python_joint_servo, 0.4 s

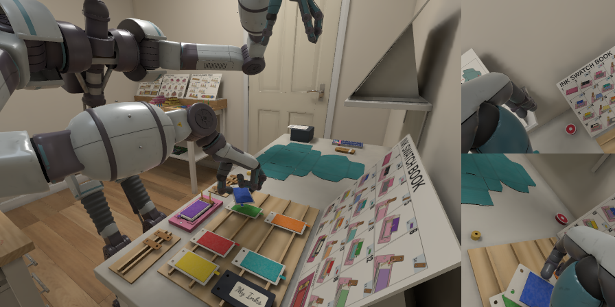R joints 83 38 -81 116 41 -63 41, 622 31 70, 0 -1 -100, 76 65 0, 26, tips 24 26 133, 25 91 135, 9 54 85. L joints 103 53 -46 118 68 -105 51, 660 240 495, 0 0 -100, -100 0 0, 119, tips 22 14 152, 30 -130 154, 6 -130 154. Torso joints 482. Base. Camera 906 -455 412, -51 78 -36, 84 54 -2
right.servo_j([1.445, 0.664, -1.407, 2.031, 0.720, -1.096, 0.717])
right.gripper.move(0.026)
right.move_thumb(0.024, 0.026, 0.133)
right.move_index(0.025, 0.091, 0.135)
right.move_middle(0.009, 0.054, 0.085)
left.servo_j([1.790, 0.917, -0.795, 2.052, 1.184, -1.833, 0.896])
left.gripper.move(0.119)
left.move_thumb(0.022, 0.014, 0.152)
left.move_index(0.030, -0.130, 0.154)
left.move_middle(0.006, -0.130, 0.154)
torso.move(0.482)
base.move(0.000, 0.000, 0.000)

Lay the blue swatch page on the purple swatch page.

right.servo_j([1.328, 0.717, -1.390, 2.271, 0.439, -1.473, 1.206])
right.gripper.move(0.012)
right.move_thumb(0.023, 0.029, 0.132)
right.move_index(0.025, 0.087, 0.134)
left.servo_j([1.793, 0.916, -0.795, 2.051, 1.184, -1.835, 0.895])
